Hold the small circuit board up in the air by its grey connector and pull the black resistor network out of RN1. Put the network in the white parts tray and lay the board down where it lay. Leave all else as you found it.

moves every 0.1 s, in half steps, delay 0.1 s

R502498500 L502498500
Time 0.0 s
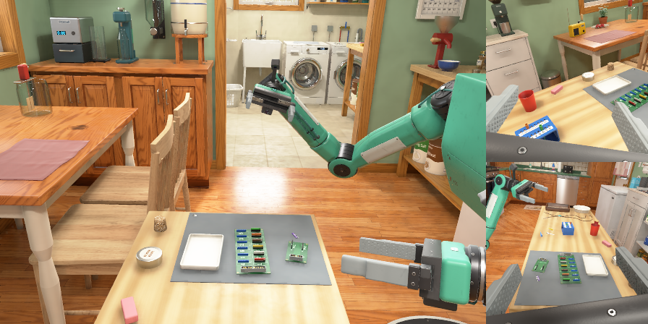C522 R519565503492513401404474504110e591621563 L539575359411513544546533583110e629649350

R502500494502502498500 L500500502492500503500
R505502488504504496500 L496502506477502508500
R506506474509510493500 L487504515453506517500
R509510457515516489460 L478508523426508525460
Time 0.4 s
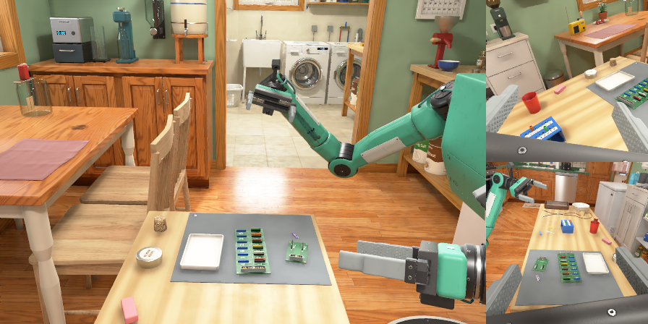C522 R519565502490516402403476506110e592621563 L538575360411515543545544578110e630649349

R512516445519520485500 L474512530408512532460
R512518441521522483500 L474514532402516531460
R512518439523522482500 L475514536398520531460
R512518437523522482500e480482499 L477514536398522529470
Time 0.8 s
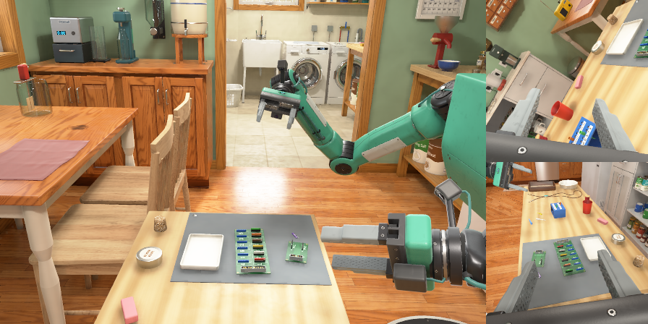C522 R521569490478532408403485518070e592620566 L532578366411524539536590525051e632643337

R514518439521524483500e475482490 L479514537400524527500
R514518439521524483500e469478488 L481514537400528527500
R514518439523524482500e461472483 L485514539398532525500
R514516441523524482500e454470473 L489514539400536523500
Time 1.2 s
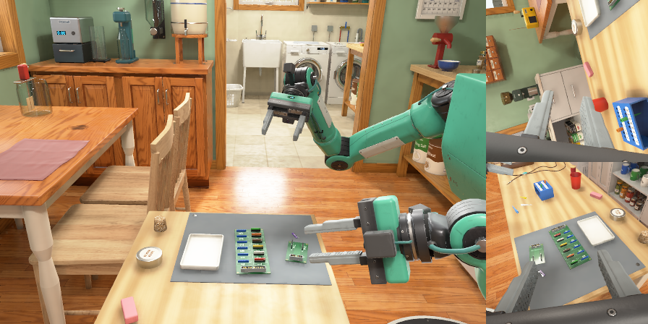C522 R524574476469550419406493532070e587616565 L527582374412535534514585450032e630630320

R516516441521524481500 L491512539400538521500
R516518441521522481500 L493512542400542519500
R516516447521520483500 L495512542402546519500
R513512455517518487500 L499514542405548517500
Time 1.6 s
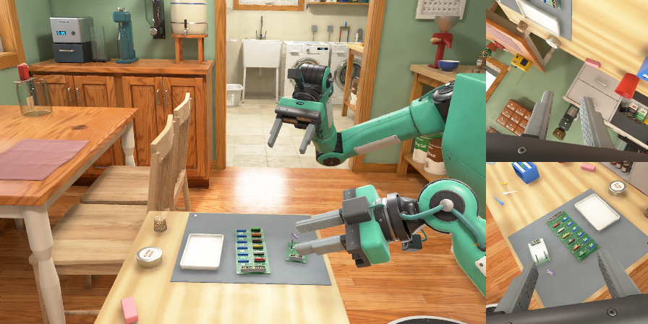C522 R527578463464567435412499548070e577609558 L524585383416546529483528406032e622611307

R510508469511512491500 L503514544405550515500
R507504486506506494500 L505512544407552515500
R504500496 L507512545409556514500
L509512547409560512500
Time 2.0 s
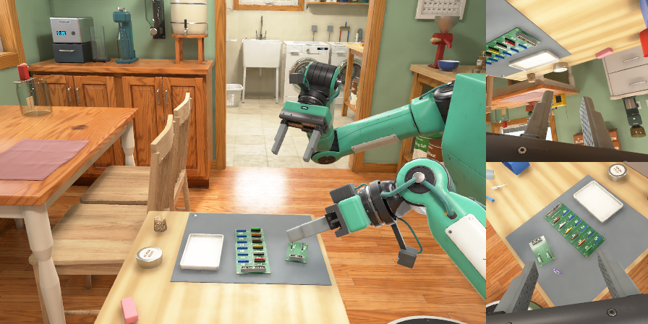C522 R529579457463574444416500555070e571604551 L524589391420555524450461423032e611599305

L513512547411562510500
L515514545413564510500
L519514545415568508500
L521514548417570506500
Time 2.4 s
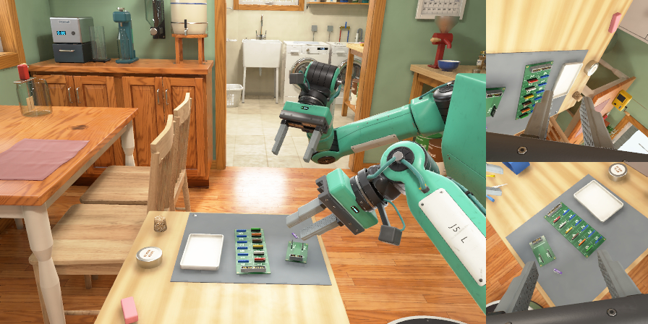C522 R529580457463574444416500554070e570604551 L527592401427565520433426492032e598592309

L523514550419572506500
L525520550421574504500
L525532546423578505500
L523546544425580505500
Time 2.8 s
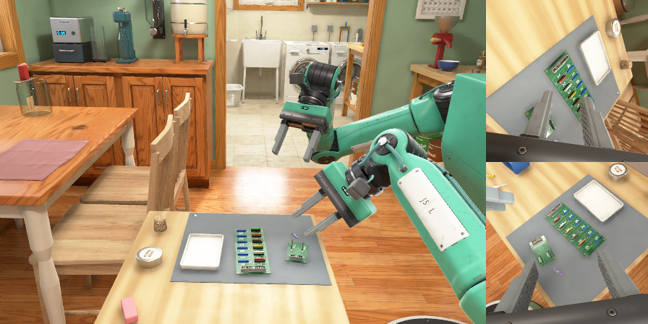C522 R529579457463574444416500554070e570604551 L531597411434574516452443567032e586585315

L518550535429580507500
L510544525433580509500
L505530512447568508500
L504516506463548507500
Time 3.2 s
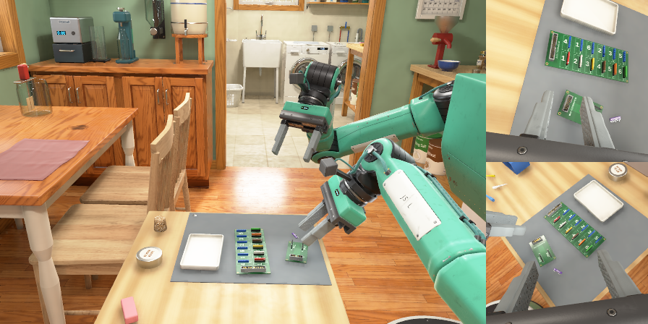C522 R529580457463574444416500554070e570604551 L534607417439578513504487599032e580580320

L502506500480528505500
hold
hold
L502498502500500500500
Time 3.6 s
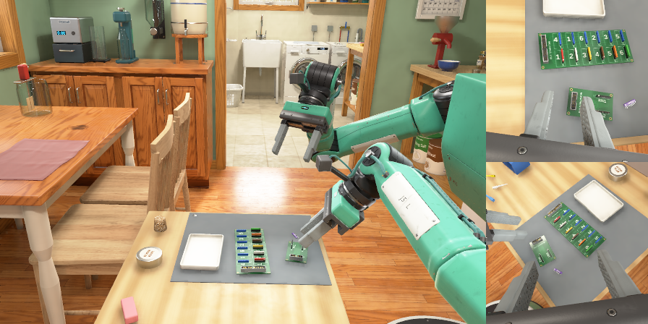C522 R529579457463574444416500554070e570604551 L534608418440579514522500598032e579578319

hold
L502498500
R504498500
R504496500
hold
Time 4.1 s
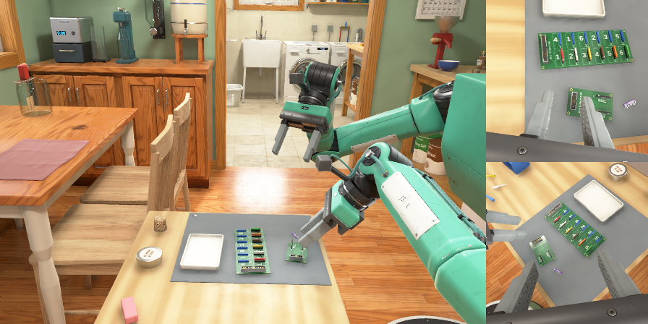C522 R529579457463574444416500554070e570604551 L534608418440579514522500598032e579578319

R502498502
hold
L502500502
L502506504
L499516508500498500500
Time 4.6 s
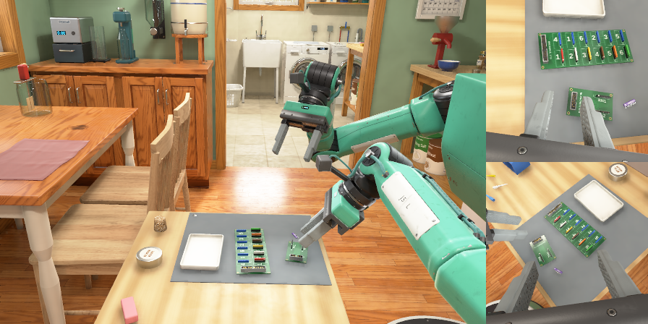C522 R529579457463574444416500554070e570604551 L534608418440579514522500598032e579578320

L495530514
L495540518500498500500
L495542518500498500500
L493536514500498500500
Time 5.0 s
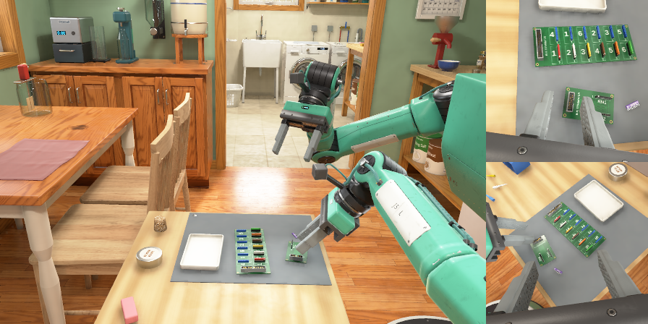C522 R529579458463574444416500554070e570604551 L533615420440579513521500598032e578581322

L493528510
L494518504
L496512502
L498506500
